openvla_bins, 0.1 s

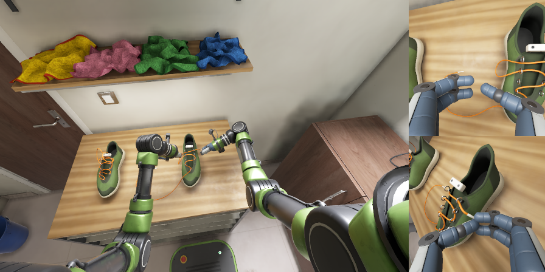R -7 85 938, -64 38 67, 58 -33 74, 0, tips 0 -5 128, 12 5 130, -12 4 130. L -186 102 862, -23 29 93, 97 10 21, 10, tips 0 15 129, 12 -13 131, -12 -13 131. Base. Camera 1785, 0 -60 -80

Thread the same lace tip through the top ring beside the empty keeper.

129 128 128 128 128 128 0 128 128 128 128 128 128 128 128 128 128 128 128 128 128 128 21 128 128 128 128 128 128 128 128 128 128 128 128
